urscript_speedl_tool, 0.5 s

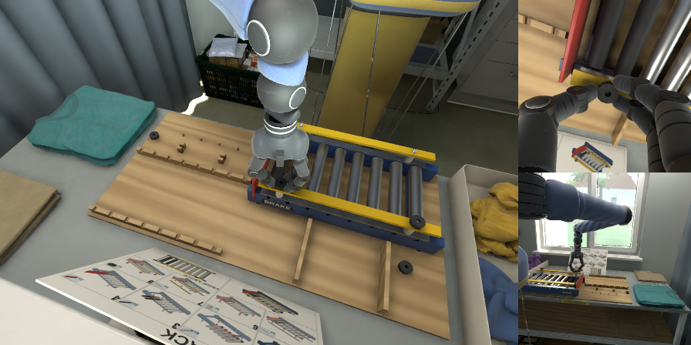R 49 518 351, 5 100 1, 100 -5 -5, 18, tips 0 -19 176, 15 20 177, -15 22 178. Base. Camera 653, 0 81 59, 100 0 0

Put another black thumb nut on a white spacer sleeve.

speedl(in_tool([0.009, 0.003, -0.001, -0.02, -0.09, 1.76]), a=5)
rq_move(250)
set_thumb([0.000, 0.002, 0.000])
set_index([0.000, 0.000, 0.000])
set_middle([0.000, 0.000, 0.000])
set_base([0.000, 0.000, 0.000])
